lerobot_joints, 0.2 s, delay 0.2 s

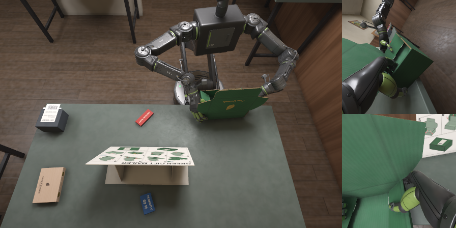R joints 92 64 -95 116 55 -46 114, 540 -184 829, 24 68 -69, 87 -46 -15, 61, tips 18 8 125, 20 83 125, 5 84 125, -13 104 122, -28 79 109. L joints 75 35 -68 87 109 -59 -65, 528 33 820, 28 -29 -92, 22 95 -23, 54, tips 15 -12 124, 21 -84 125, 4 -79 125, -12 -80 122, -27 -81 109. Torso joints 227. Base. Camera 991 -485 1763, -45 9 -89, 18 98 1
{"right_j1.pos": 91.6, "right_j2.pos": 63.5, "right_j3.pos": -95.2, "right_j4.pos": 115.6, "right_j5.pos": 55.0, "right_j6.pos": -46.1, "right_j7.pos": 114.1, "right_grip.pos": 63, "right_thumb_x.pos": 18.0, "right_thumb_y.pos": 7.8, "right_thumb_z.pos": 124.7, "right_index_x.pos": 20.4, "right_index_y.pos": 82.9, "right_index_z.pos": 125.2, "right_middle_x.pos": 4.6, "right_middle_y.pos": 84.3, "right_middle_z.pos": 125.2, "right_ring_x.pos": -12.7, "right_ring_y.pos": 104.0, "right_ring_z.pos": 121.7, "right_little_x.pos": -27.6, "right_little_y.pos": 78.6, "right_little_z.pos": 109.2, "left_j1.pos": 74.8, "left_j2.pos": 35.2, "left_j3.pos": -67.6, "left_j4.pos": 87.1, "left_j5.pos": 109.4, "left_j6.pos": -59.2, "left_j7.pos": -65.3, "left_grip.pos": 57, "left_thumb_x.pos": 15.0, "left_thumb_y.pos": -12.1, "left_thumb_z.pos": 124.4, "left_index_x.pos": 21.1, "left_index_y.pos": -83.8, "left_index_z.pos": 125.3, "left_middle_x.pos": 4.1, "left_middle_y.pos": -79.1, "left_middle_z.pos": 125.3, "left_ring_x.pos": -12.4, "left_ring_y.pos": -79.6, "left_ring_z.pos": 121.9, "left_little_x.pos": -27.4, "left_little_y.pos": -81.1, "left_little_z.pos": 109.2, "t1.pos": 226.8, "forward.pos": 0.0, "left.pos": 0.0, "turn_left.pos": 0.0}

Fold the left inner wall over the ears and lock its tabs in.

{"right_j1.pos": 91.6, "right_j2.pos": 63.2, "right_j3.pos": -95.4, "right_j4.pos": 115.4, "right_j5.pos": 54.9, "right_j6.pos": -46.3, "right_j7.pos": 113.8, "right_grip.pos": 47, "right_thumb_x.pos": 14.9, "right_thumb_y.pos": 10.3, "right_thumb_z.pos": 124.7, "right_index_x.pos": 20.6, "right_index_y.pos": 82.5, "right_index_z.pos": 125.2, "right_middle_x.pos": 4.0, "right_middle_y.pos": 80.8, "right_middle_z.pos": 125.0, "right_ring_x.pos": -12.3, "right_ring_y.pos": 103.5, "right_ring_z.pos": 122.1, "right_little_x.pos": -27.5, "right_little_y.pos": 78.8, "right_little_z.pos": 109.0, "left_j1.pos": 76.1, "left_j2.pos": 35.0, "left_j3.pos": -69.7, "left_j4.pos": 87.3, "left_j5.pos": 106.3, "left_j6.pos": -60.0, "left_j7.pos": -62.2, "left_grip.pos": 51, "left_thumb_x.pos": 14.9, "left_thumb_y.pos": -18.5, "left_thumb_z.pos": 124.5, "left_index_x.pos": 21.5, "left_index_y.pos": -85.3, "left_index_z.pos": 125.4, "left_middle_x.pos": 3.1, "left_middle_y.pos": -79.1, "left_middle_z.pos": 125.3, "left_ring_x.pos": -12.4, "left_ring_y.pos": -72.0, "left_ring_z.pos": 121.9, "left_little_x.pos": -27.4, "left_little_y.pos": -73.4, "left_little_z.pos": 109.2, "t1.pos": 226.7, "forward.pos": 0.0, "left.pos": 0.1, "turn_left.pos": 0.0}
